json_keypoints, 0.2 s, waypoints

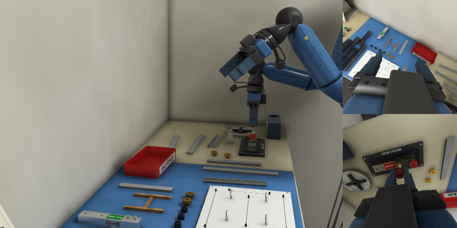R 462 -61 114, 0 0 -100, -5 100 0, 24. L 479 409 362, 68 33 -66, 43 -90 0, 94. Base. Camera 268 1574 497, 31 -93 -21, -95 -31 0
{"right": {"points": [461.6, -61.5, 234.0, 463.1, -83.2, 113.9, 461.1, -39.0, 114.0]}, "left": {"points": [398.1, 369.2, 440.8, 504.1, 357.2, 361.7, 454.6, 459.8, 361.8]}, "base": [0.0, 0.0, 0.000]}

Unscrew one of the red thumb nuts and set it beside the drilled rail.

{"right": {"points": [467.9, -58.1, 252.7, 467.0, -67.9, 132.7, 470.1, -47.9, 132.7]}}
